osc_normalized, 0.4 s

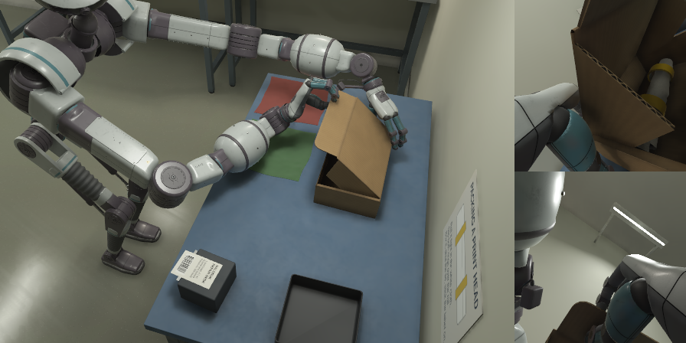R 920 125 1097, 99 -1 14, -14 0 99, 10, tips 21 15 154, 29 44 132, 8 47 129. L 1088 174 916, 26 -17 -95, -66 69 -30, 106, tips 21 5 154, 30 -122 154, 6 -121 154. Base. Camera 998 -1006 1939, -20 65 -74, 96 29 0

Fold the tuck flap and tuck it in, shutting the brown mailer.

[0.000, 0.000, 0.000, 0.000, 0.000, 0.000, 0.99, 0.000, 0.000, 0.000, 0.000, 0.009, 0.009, -0.007, 0.009, 0.013, 0.000, 0.000, 0.000, 0.000, 0.000, 0.000, -0.77, 0.000, 0.000, 0.000, -0.002, 0.008, -0.002, 0.000, 0.000, 0.000, 0.000, 0.000, 0.000]
